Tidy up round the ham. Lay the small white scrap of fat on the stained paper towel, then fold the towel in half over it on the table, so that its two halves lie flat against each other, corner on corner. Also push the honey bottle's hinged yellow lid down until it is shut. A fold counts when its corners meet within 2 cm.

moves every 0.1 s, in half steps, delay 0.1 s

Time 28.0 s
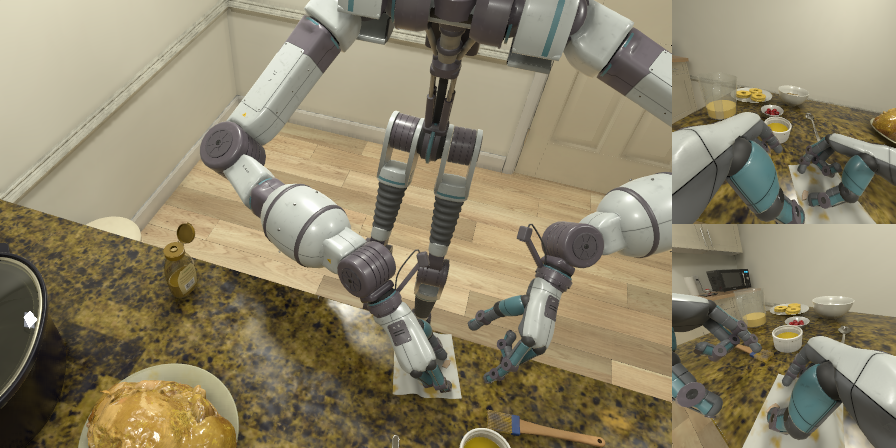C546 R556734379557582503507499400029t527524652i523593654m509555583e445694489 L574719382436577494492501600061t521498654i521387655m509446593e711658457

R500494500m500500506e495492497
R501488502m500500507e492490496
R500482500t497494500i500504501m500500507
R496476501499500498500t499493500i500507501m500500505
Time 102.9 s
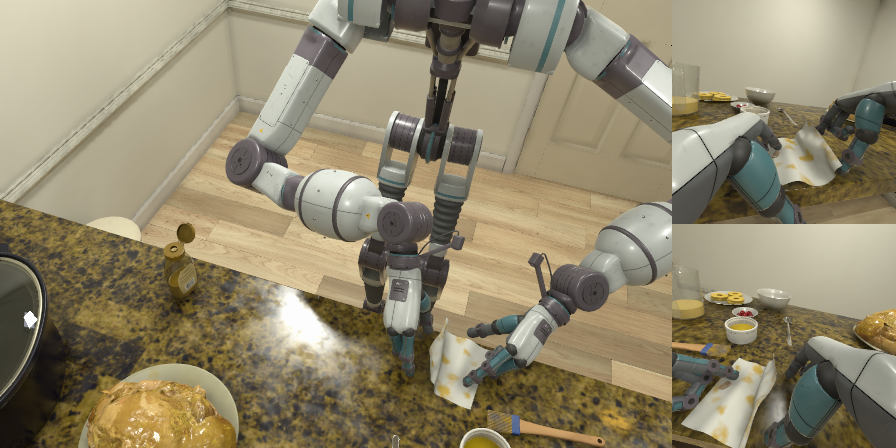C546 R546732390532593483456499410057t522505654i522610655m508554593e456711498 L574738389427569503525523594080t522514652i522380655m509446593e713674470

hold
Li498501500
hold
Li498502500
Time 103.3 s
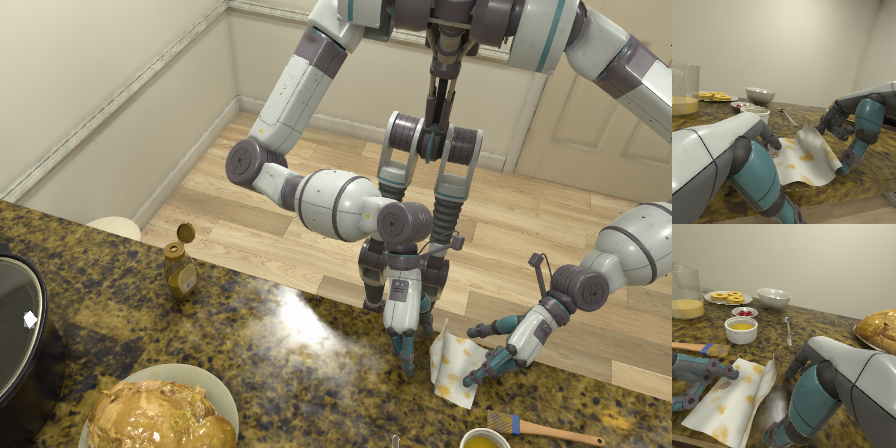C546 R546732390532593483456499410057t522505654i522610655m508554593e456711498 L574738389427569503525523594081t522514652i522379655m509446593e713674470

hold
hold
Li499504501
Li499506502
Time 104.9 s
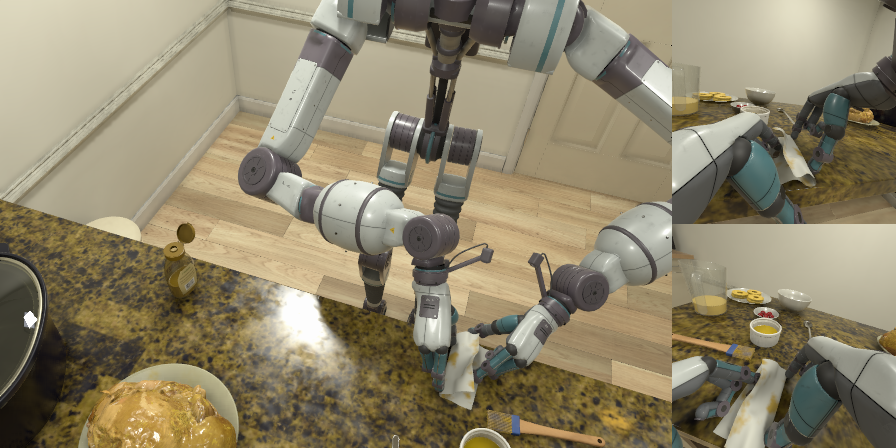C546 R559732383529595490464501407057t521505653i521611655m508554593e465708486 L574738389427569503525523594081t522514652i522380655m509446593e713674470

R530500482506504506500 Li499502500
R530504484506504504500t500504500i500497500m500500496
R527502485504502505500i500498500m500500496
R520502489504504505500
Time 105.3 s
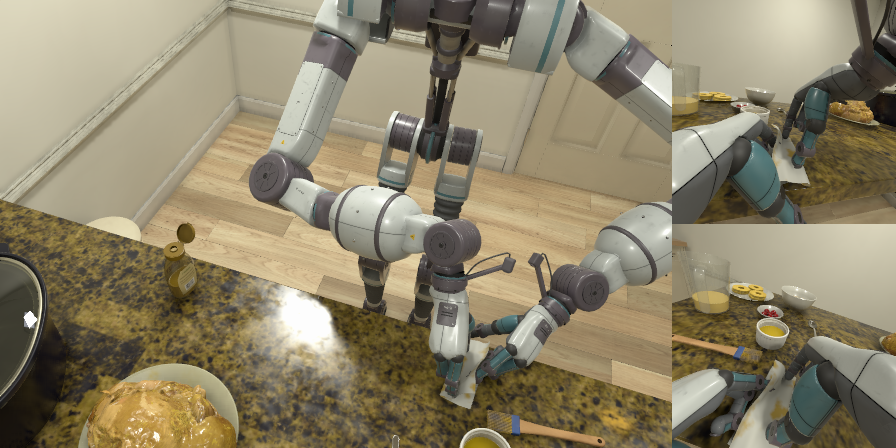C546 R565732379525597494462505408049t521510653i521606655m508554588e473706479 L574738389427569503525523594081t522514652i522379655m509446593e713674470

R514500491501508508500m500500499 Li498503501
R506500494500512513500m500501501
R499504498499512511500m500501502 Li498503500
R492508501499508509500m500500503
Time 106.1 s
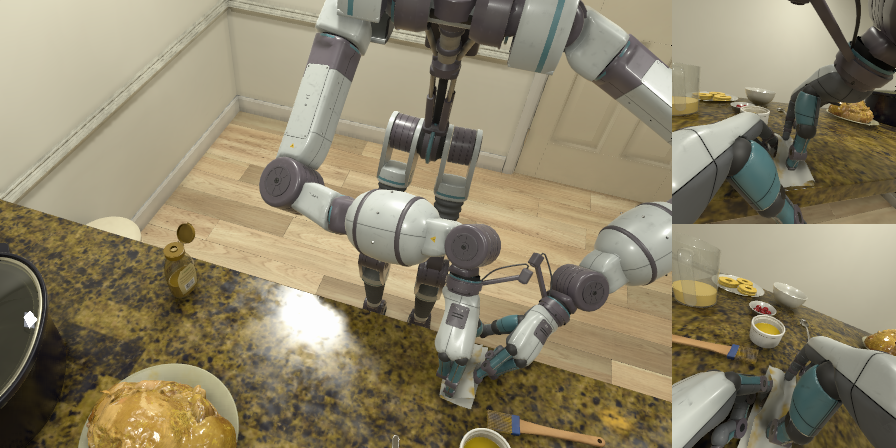C546 R564733379514599492452499412047t522512653i521605655m508554589e479705475 L574738389427569503525523594081t522514652i522379655m509446593e713674470

R492512502499502504500
R494512500m500500501
hold
Li499503501
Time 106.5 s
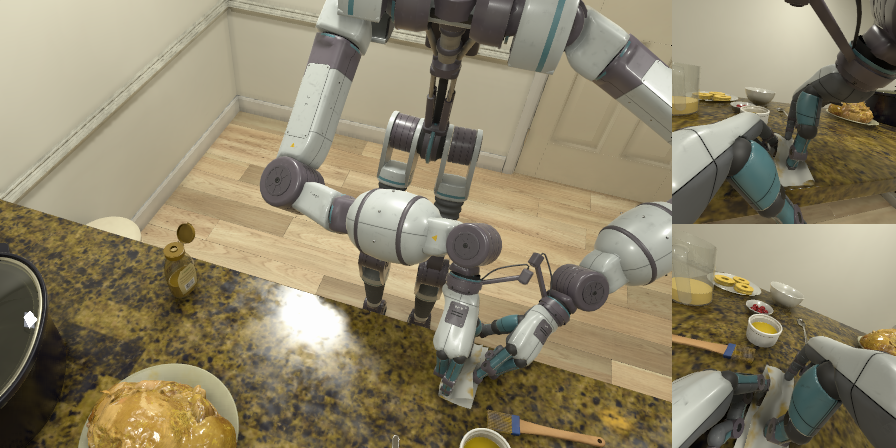C546 R563733379512599492451499413047t526511653i522605655m508554591e479705475 L574738389427569503525522594081t522514652i522379655m509446593e713674470

Li499504501
hold
hold
Li498503500
hold
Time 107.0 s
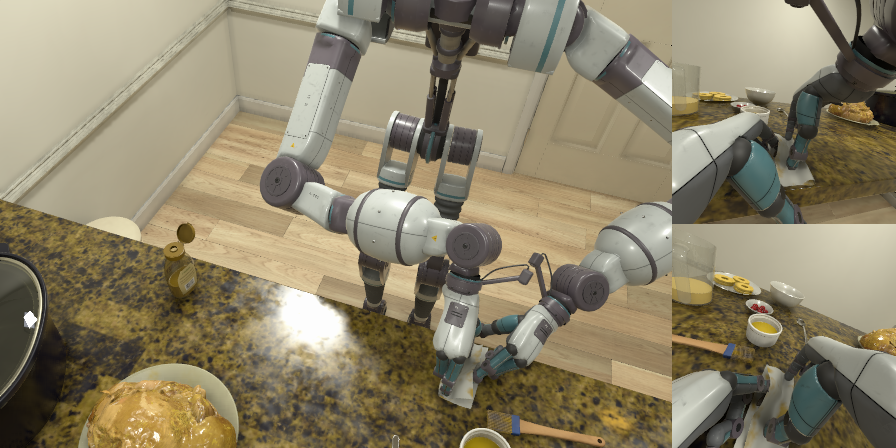C546 R563733379512599492451499413047t526511653i522605655m508554591e479705475 L574738389427569503525523594081t522514652i522379655m509446593e713674470

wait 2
Li498504501
R497510499499500503500 Li498505501
R499512498499504503500
R499512498499506503500e506498498
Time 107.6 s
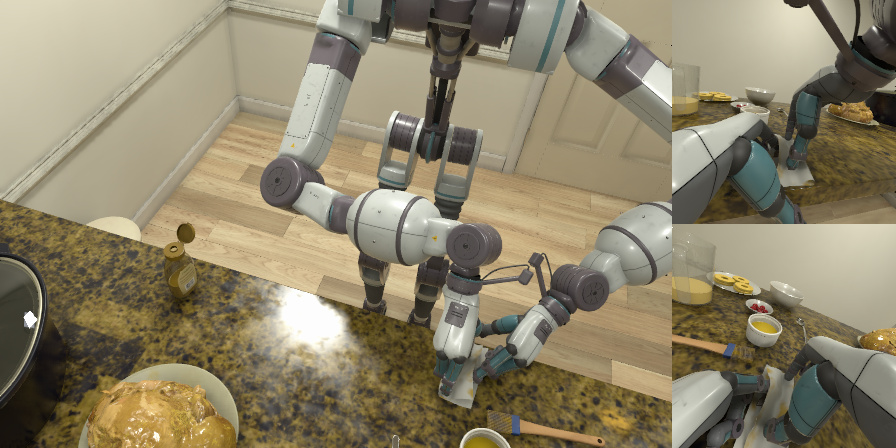C546 R563733379512599492450499413047t525511653i522605655m508554591e479705475 L574738389427569503525523594081t522514652i522379655m509446593e713674470

R501512497499510503500e510500497
R503512495499512503500
R505512496499514503500 Li499504500
R507512496497514503500
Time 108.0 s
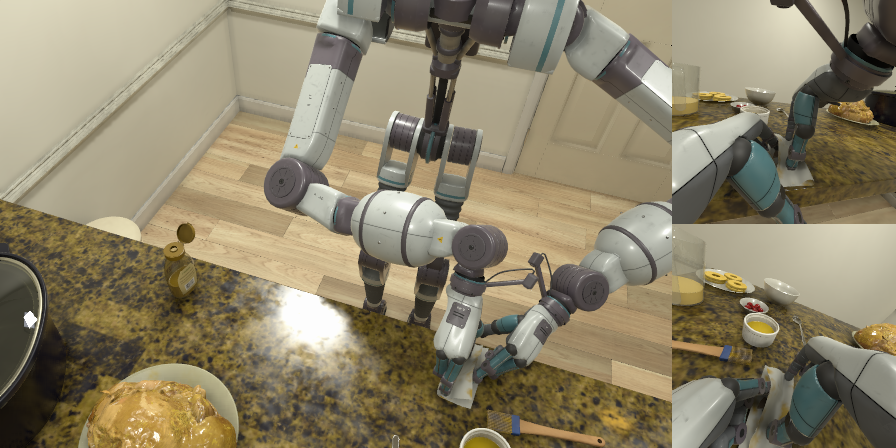C546 R564733379511599492444500417048t521511653i522605655m508554591e482705474 L574738389427569503525523594081t522514652i522379655m509446593e713674470

R506510494497514503500
R506512494496514501500
R508512493496514501500 Li499505501
R509512495499514503500 Li499506502
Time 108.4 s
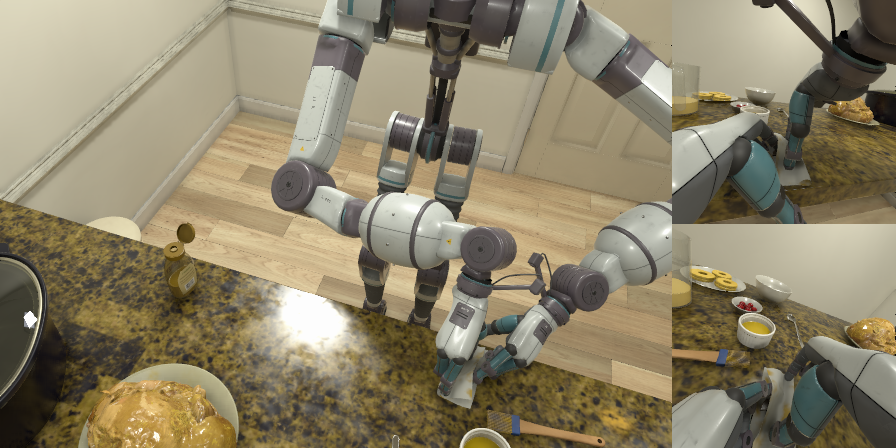C546 R564733378510599490437499422048t516511653i521604655m508554591e486706473 L574738389427569503525522594081t522514652i522379654m509446593e713674470

R508512493499512503500 Li499507502
R506512494496510501500 Li499508502
Li499507501
Li499506501
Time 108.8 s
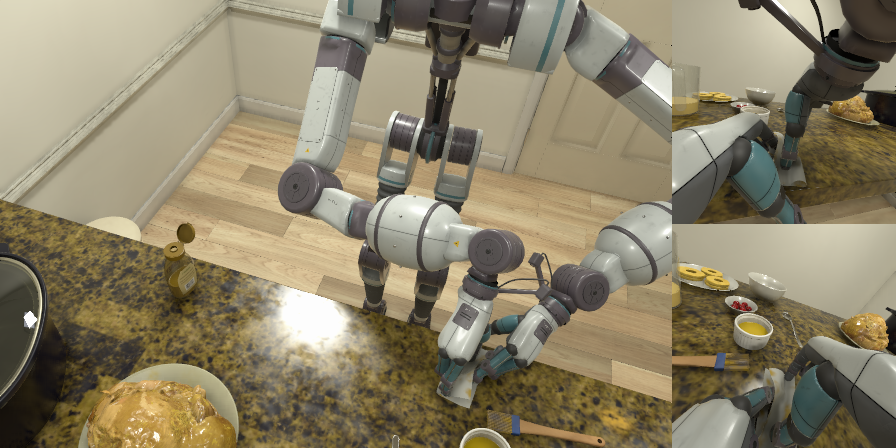C546 R565733378510599490432499427048t515510653i521604655m508554591e490706472 L574738389428569503525522594080t522514652i522380655m509446593e713674470

hold
Li499505501
Lm500500501
Li499505501
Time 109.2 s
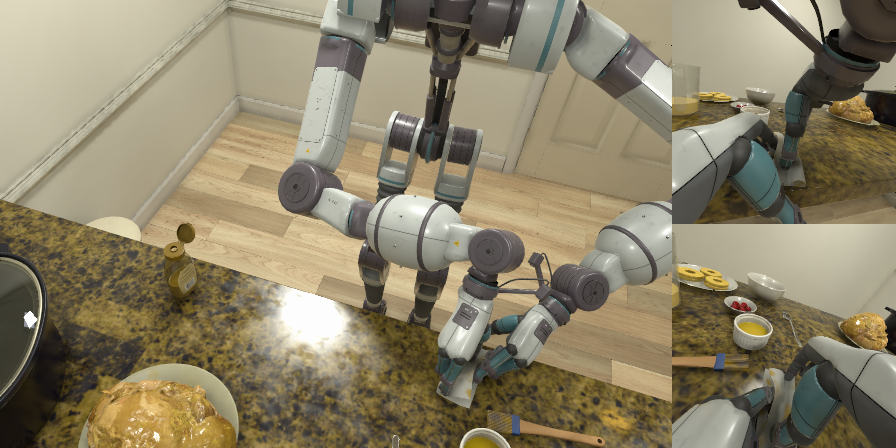C546 R565733378510599490432499427048t515510653i521604655m508554591e490706472 L574738389428569503525522594080t522514652i522380655m509446593e713674470

Li499504500
hold
Li499503500
Li499505501
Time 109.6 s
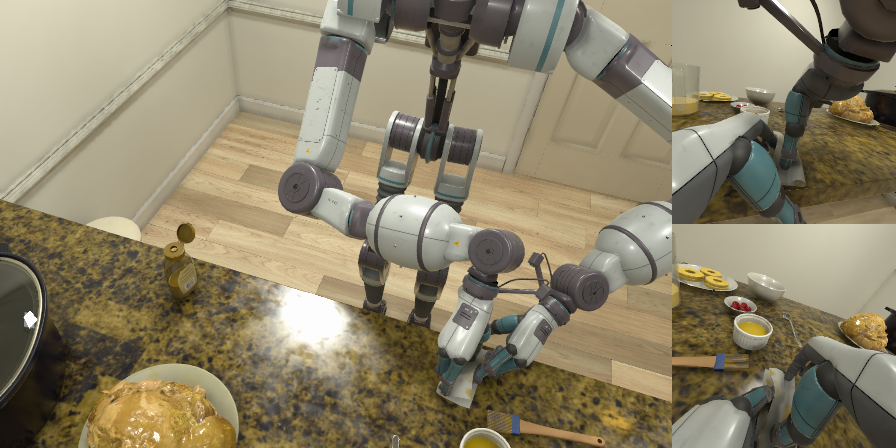C546 R565733378510599490432499427048t516510653i521604655m508554591e490706472 L574738389428569503525522594081t522514652i522379655m509446593e713674470

Li499504501
Li500505501
Li500506501
Lm500500499
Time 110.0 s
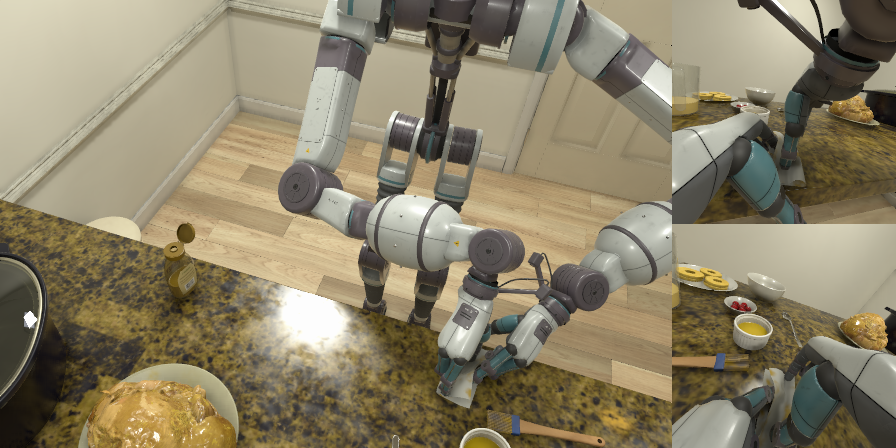C546 R565733378510599490432499427048t516510653i521604655m508554591e490706472 L574738389428569503525522594081t522514652i522380655m509446593e713674470

Li499506501
hold
hold
hold
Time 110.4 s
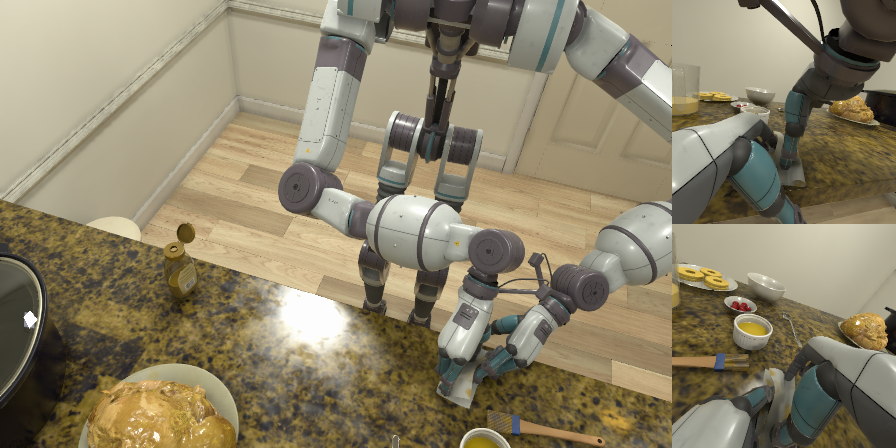C546 R565733378510599490432499427048t516510653i521604655m508554591e490706472 L574738389428569503525522594081t522514652i522380655m509446593e713674470

Li499506501
Li499508502
Lm500500501
hold
Li499506501
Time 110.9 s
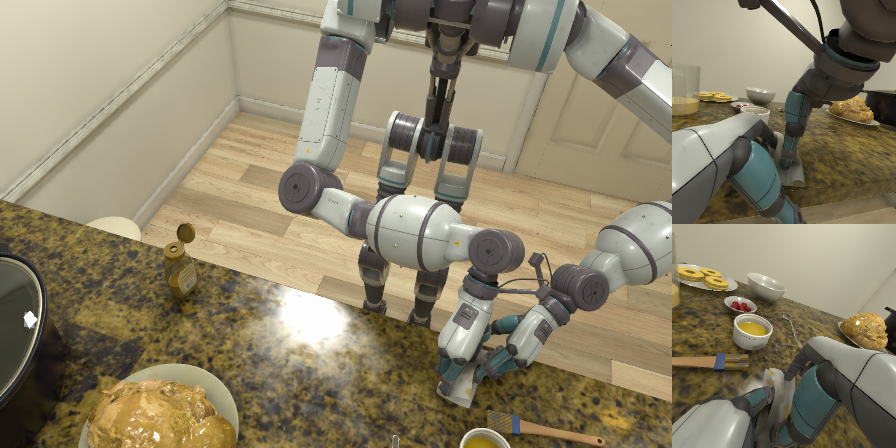C546 R565733378510599490432499427048t516510653i521604655m508554591e490706472 L574738388427569503525522594080t522514652i522381656m509446593e713674470

Li499505500
Li499504500
Li499504500
Li499505501
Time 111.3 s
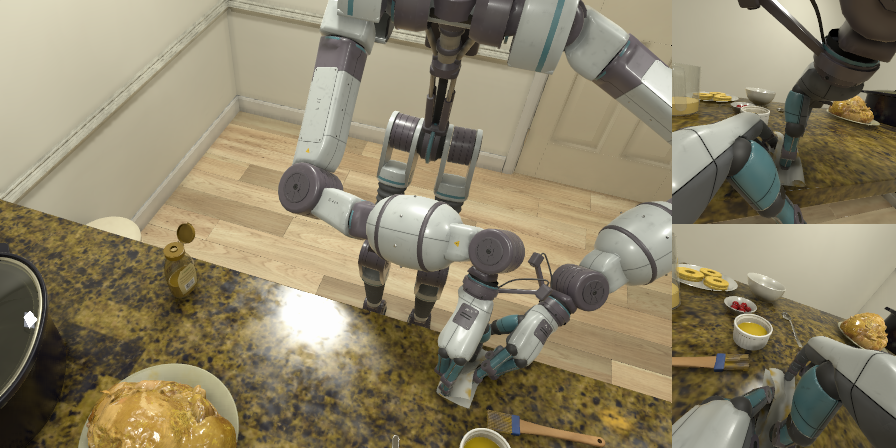C546 R565733378510599490432499427048t516510653i521604655m508554591e490706472 L574738389427569503525522594080t522514652i522380655m509446593e713674470

Li499505501
Lm500500499
Li499506501
hold
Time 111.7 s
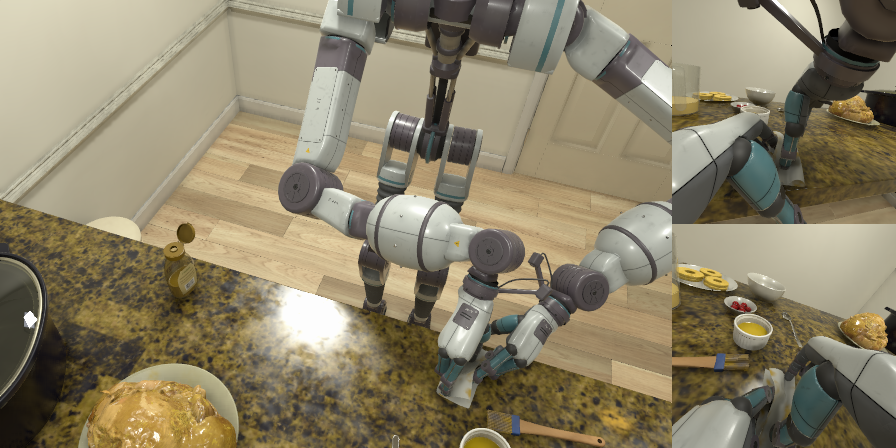C546 R565733378510599490432499427048t516510653i521604655m508554591e490706472 L574738389428569503525522594081t522514652i522380655m509445593e713674470

hold
hold
L502502499i499507501m500500501
L504498499504502499500
L515492495502506499500e509468489
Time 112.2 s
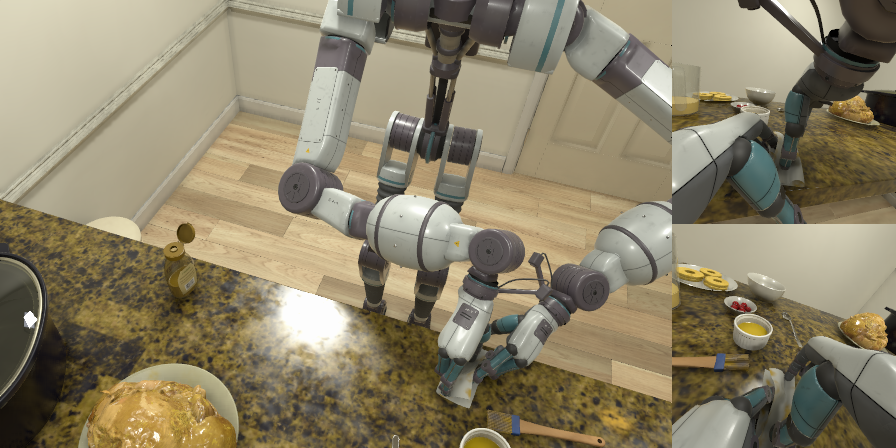C546 R565733378510599490432499427048t516510653i521604655m508554591e490706472 L574737389428569503525522594080t522514652i522381655m509446593e713674470

L527488491502508499500e513454487
L539486490502508499500i500502501e517440486
L544484492502508499500i500497500
R502512499 L543488509502508499500i501488498
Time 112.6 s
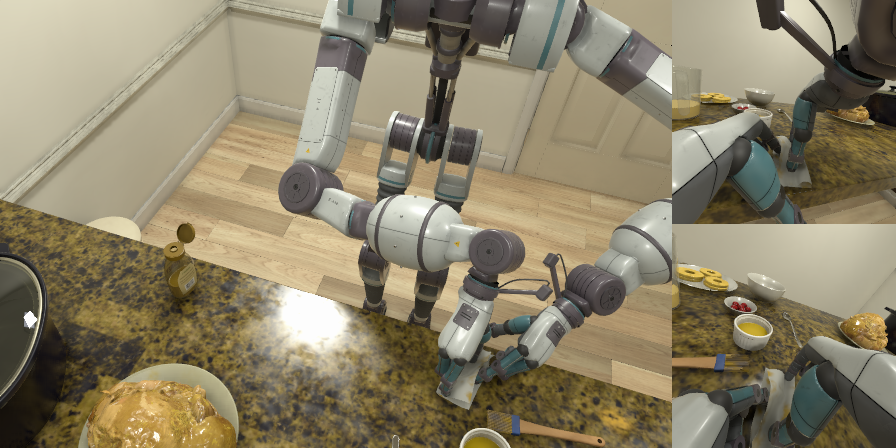C546 R565733377510599490432499427048t518510653i521604655m508554591e490706472 L580735387428569507530521593078t522514652i521386656m509446593e715666467

L538488528500510500500i501486497
L532492546500510500500i500489497
R502512499499500503500 L526492553500510500500
L514500550502510499500
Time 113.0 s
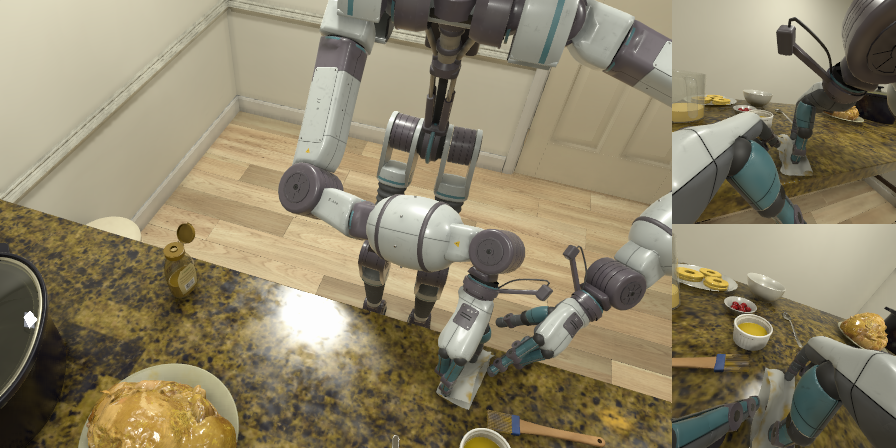C546 R565733378509599490432499427048t518510653i521604655m508554591e490706472 L588732395429570512536522591084t522514652i522373653m509446593e720650469

L503502541502508499500
L493512536502508499500
L490516533
L491516518501504502500
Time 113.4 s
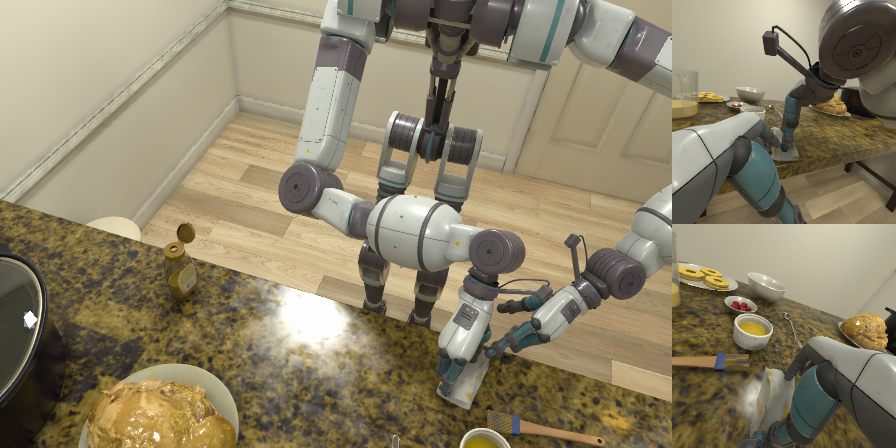C546 R565733378509599490432499427048t518510653i521604655m508554591e490706472 L588733402430570515541521589084t522514652i521373654m509446593e721648470

L497520509
L497518499
L498520501
L500518500
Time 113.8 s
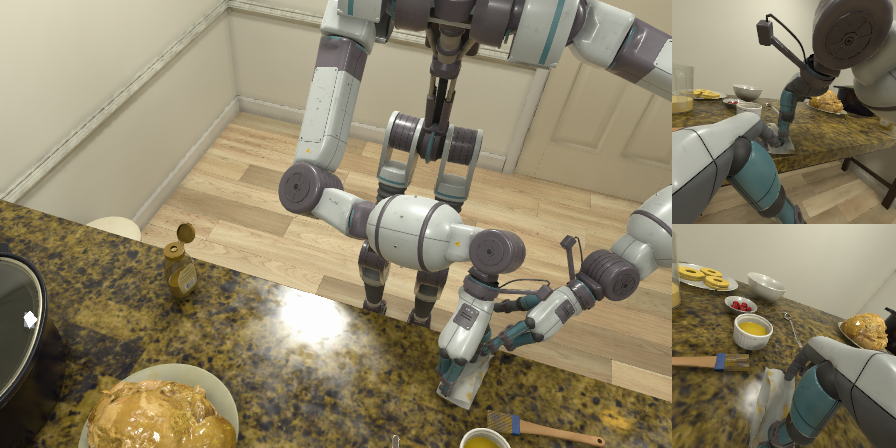C546 R565733378509599490432499427048t518510653i521604655m508554591e490706472 L587736404430569516541521589084t522514652i521373654m509446593e721650470

L499512498
L499508498
Li500497499
hold
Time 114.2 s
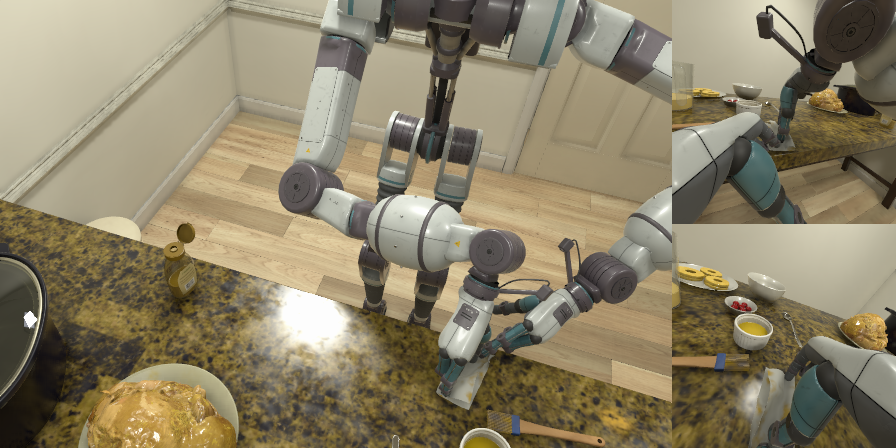C546 R565733378509599490432499427048t518510653i521604655m508554591e490706472 L587738404430569516541521588084t522514652i522373654m509446593e721652470

Li500497499
hold
hold
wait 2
R502506499498500501500
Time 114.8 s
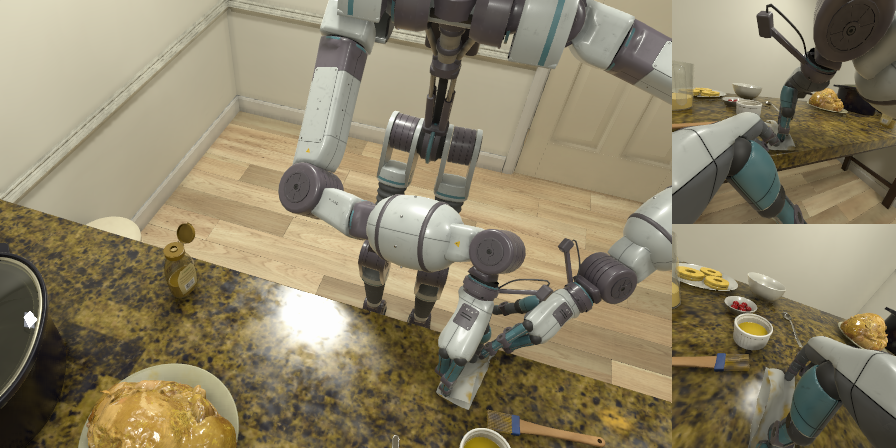C546 R565733378509599490432499427048t518510653i521604655m508554591e490706472 L587738404430569516541521589086t522514652i522370653m509446593e721652470

R502500499500498500500 Li499500500
R500490500502496499500
R499480503503494497500e487490494
R495480512505488496500
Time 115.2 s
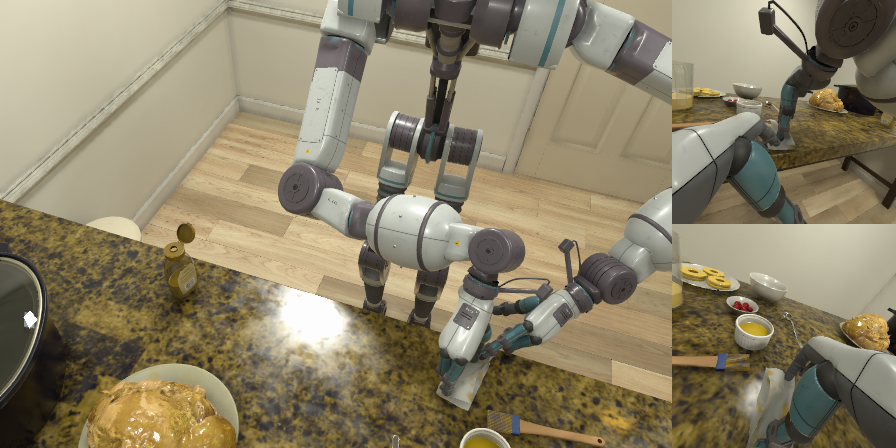C546 R565731378511599492434501425047t521512653i521604655m508554591e489705472 L587738404430569516541521589086t522514652i522370652m509446593e721652470

R492488520503482497500t500496500i500504500m500500502
R490498520500480500500t500493500i500506500 Li499501500
R491510518496484501500
R497518511494490502500
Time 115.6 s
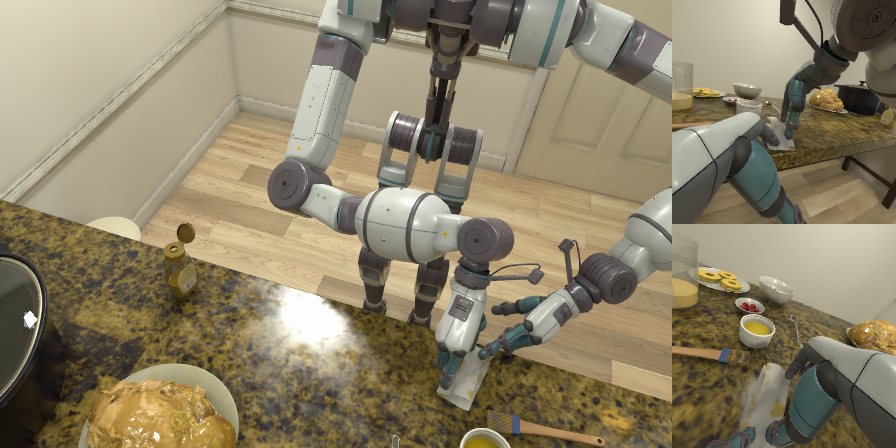C546 R564730381512599494442502418054t521507653i521609655m508554593e484705473 L587738404430569516541521589086t522514652i521370652m509446593e721652470

R500520506495496504500
R501516502i500501500 Li500502501
R501514502498500501500
R500514500
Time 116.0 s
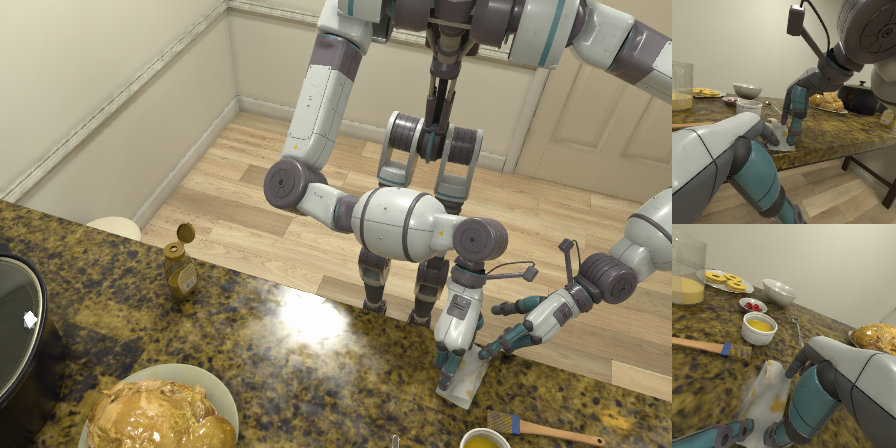C546 R564733382511599491445498417057t523505654i521611655m508554593e481707476 L587738404430569516541521589086t522514652i522370653m509446593e721652470

R500512500 L500502500
hold
hold
R500502500500500500500t498500499
R499496503499500498500t497500499
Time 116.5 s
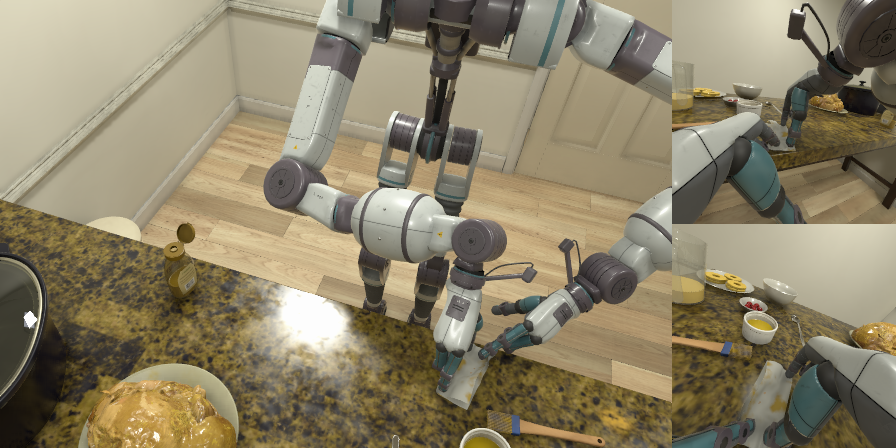C546 R564733382511599491445498417057t523505653i521611655m508554593e481707476 L587738404430569516541521589085t522514652i522370653m509446593e721652470

R502486506499500496500i500500499 Li499502501
R506480513500500494500t498499500e494498502
R516484529e499502504 Li498502500
R523496539498500501500t501500500e504508507
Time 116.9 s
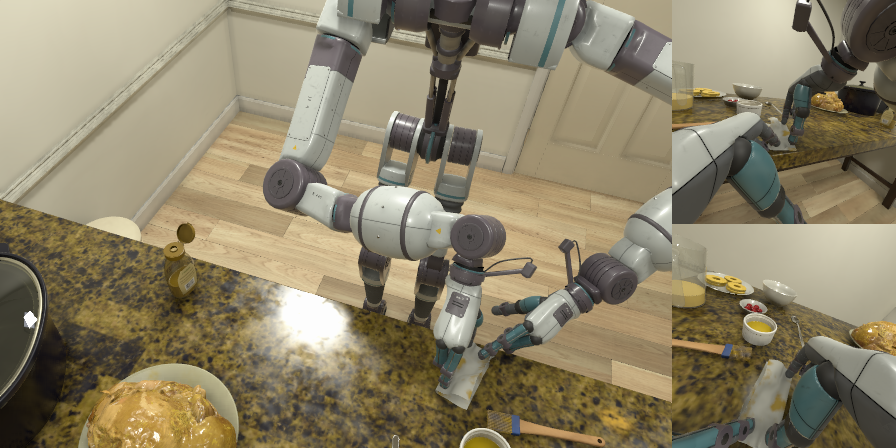C546 R564731383514599491445500417057t520505653i521611654m508554593e481707476 L587738404429569516541522588085t522514652i522370653m509446593e721652470

R522512537493500504500i500500501e506514511
R516518524490500508500
R508520512488500508500
R504518505489500506500
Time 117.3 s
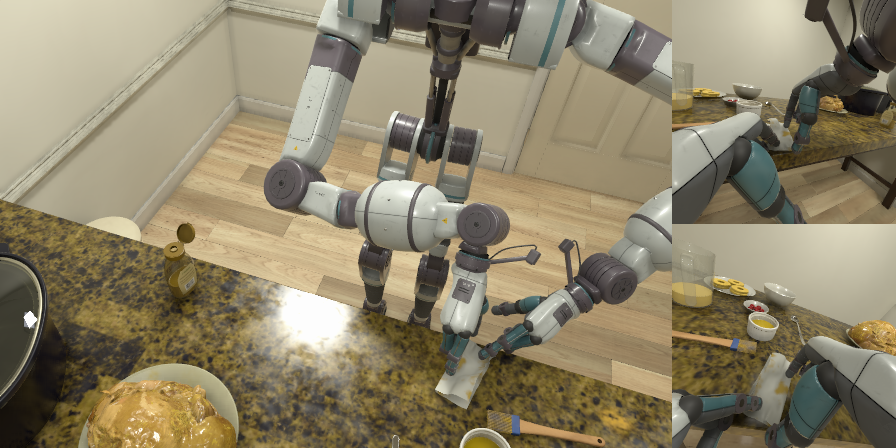C546 R568732390512598486445495417057t521505653i521611655m508554593e481709478 L587738404429569516541522588085t522514652i521370652m509446593e721652470

R501518502493500504500
R501514502494500502500
R500510500496500501500 Li500503501
R500508500496500501500 Li500505501
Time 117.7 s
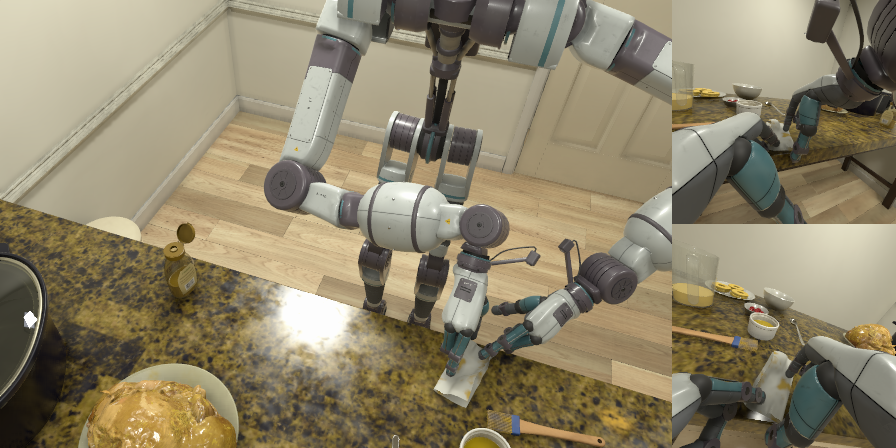C546 R569735391509598480445488417057t521505653i521612655m508554593e481710480 L587738404430569516541522588085t522514652i521371652m509446593e721652470

Li500506502
R500504500i500499499 Li500507502
Li500508502
Li499508502
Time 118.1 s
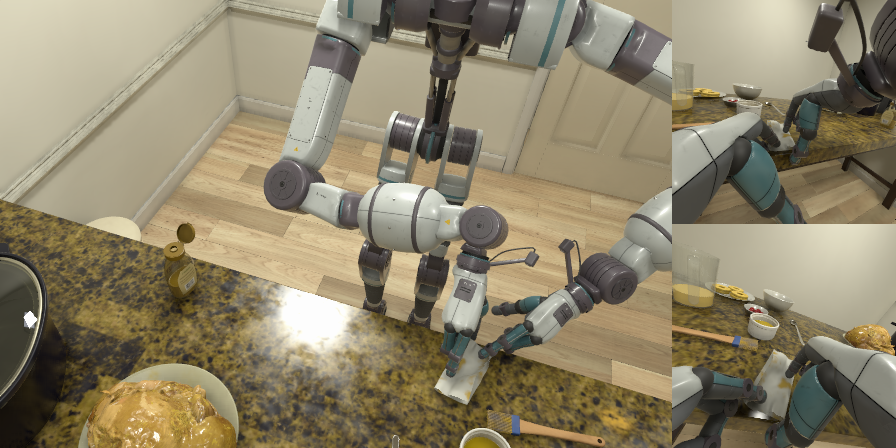C546 R569735390508597479445486418057t521505653i521611655m508554593e480711480 L587738404429569516541522588084t522514652i522373653m509446593e721652470

Li499508502
R500500500 Li499508502
R500494500i500501500
R503490501 Li499508501
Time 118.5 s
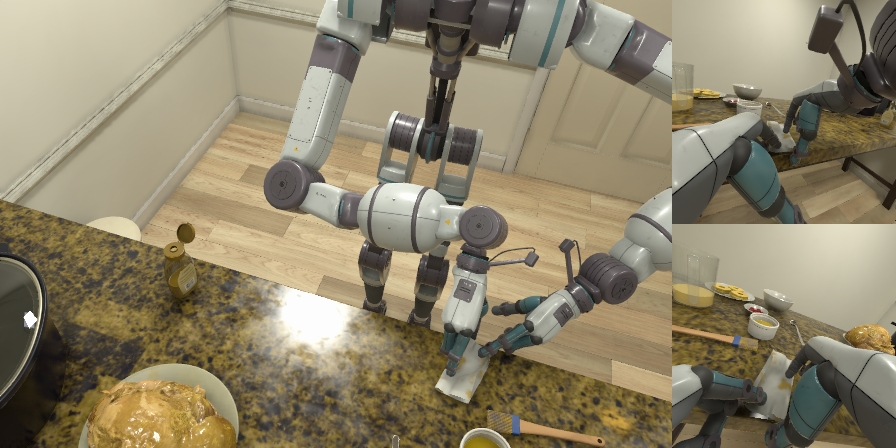C546 R568736391508597479445486417056t521505653i522610654m508554593e480711480 L587738404429569516541522588083t522514652i523376654m509446593e721652470

R506484506i500501501 Li498508501
R514484517499500503500
R520490529497500503500e508500498 Li498507501
R525502538495500504500t500500501e509506503
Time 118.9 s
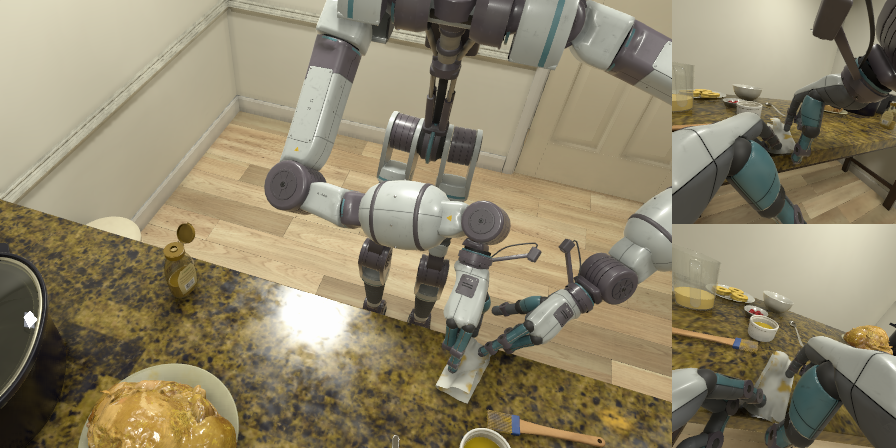C546 R570733392508597478445486418057t521505653i521611655m508554593e481711480 L587738404429569516541522588081t522514652i523379655m509446593e721652470

R520512529495500504500e506508506 Li498508502
R511518515495500504500 Li498508502
R503516503 Li498509502
R499514498
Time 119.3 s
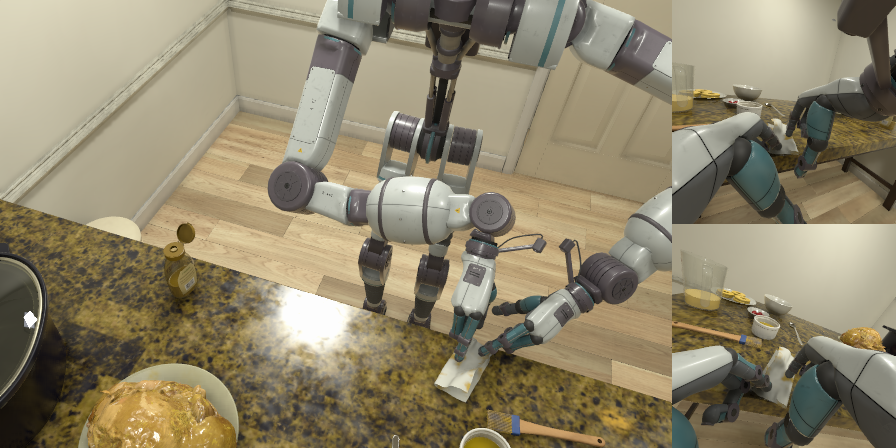C546 R573734398505597475446481418057t521505654i521611655m508554593e483712481 L587737404429569515541523588081t522514652i522380655m509446593e721652470

R499510498 Li498507501
R500508500
Li498505500
Ri500500499
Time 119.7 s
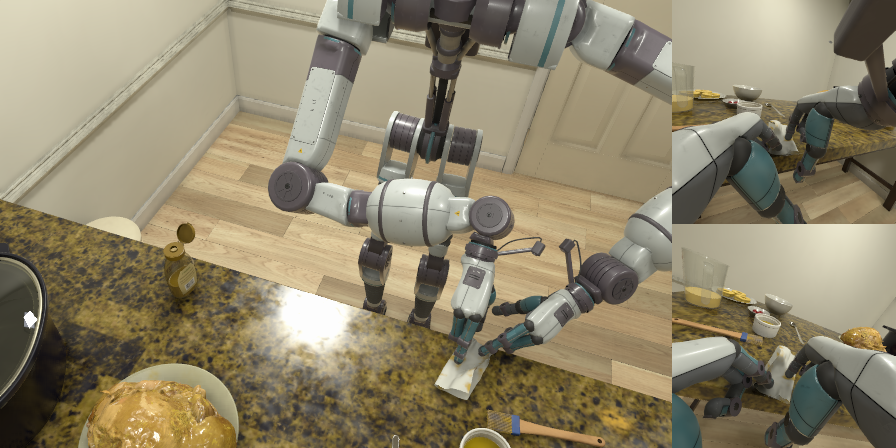C546 R573736398505596474446481418057t521505654i522611655m508554593e483713482 L587737403429569515541523588080t522514652i522381656m509446593e721652470

Li498505500
hold
Ri499500500
Li498506501
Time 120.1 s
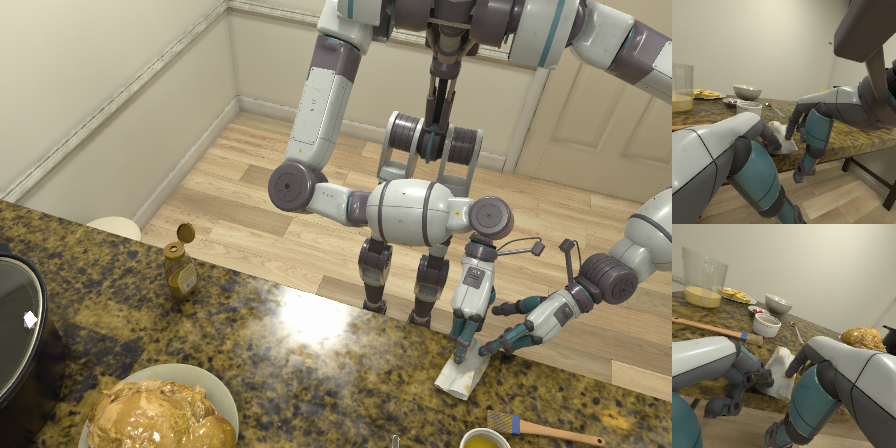C546 R573736398505596474446481418057t521505654i522611654m508554593e483713482 L587737404429569516541523588081t522514652i522380655m509446593e721652470

Li498507501
R500500500 Li498508502
hold
Li498509502
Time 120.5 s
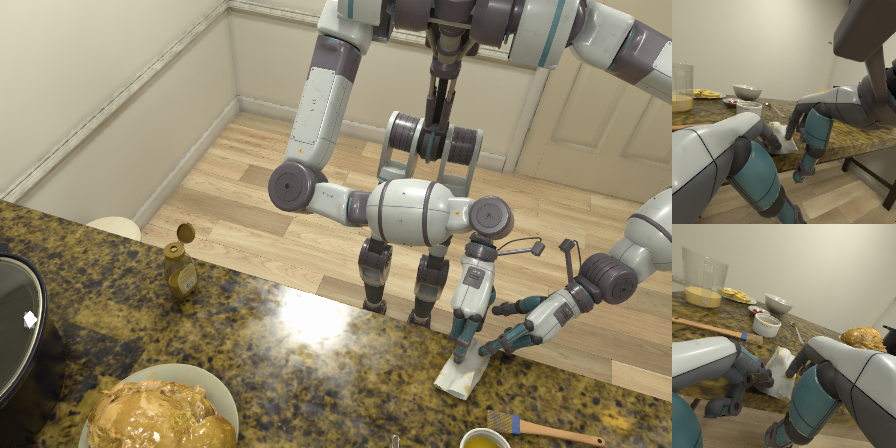C546 R573736398505596474446481418057t521505654i521611654m508554593e483713482 L587737404429569516541523588081t522514652i522380655m509446593e721652470

Ri500499501 Li498508501
Li498507501
Li498506500
Li498505500
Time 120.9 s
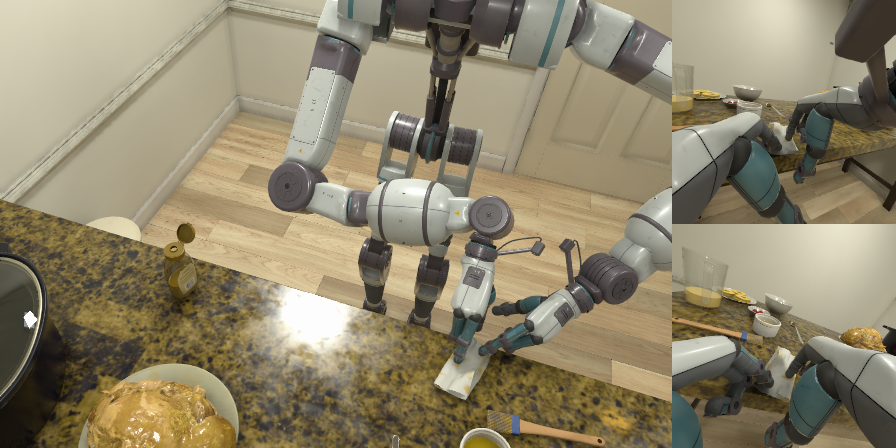C546 R573736398505596474446481418057t521505654i521611655m508554593e483713482 L587737403429569515541523588080t522514652i522381656m509446593e721652470

hold
hold
Li498506501
Ri500500499 Li498507501
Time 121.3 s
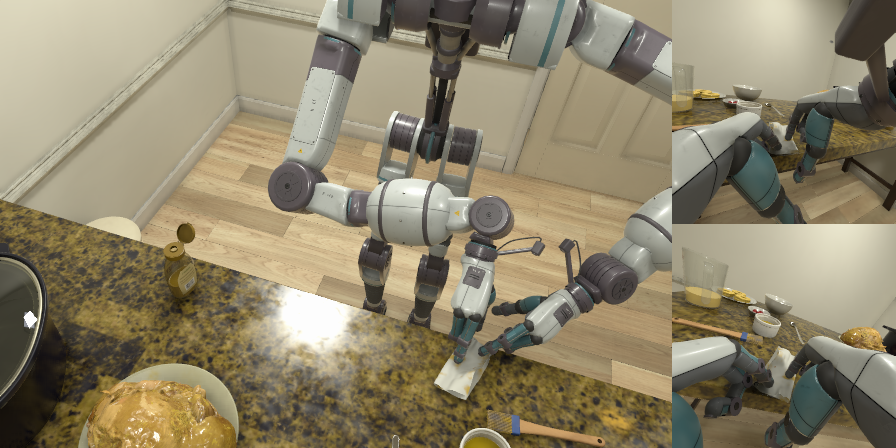C546 R573736398505596474446481418056t521505654i521611655m508554593e483713482 L587737404429569516541523588081t522514652i522380655m509446593e721652470

hold
Li498508501
Li498508502
R500504500
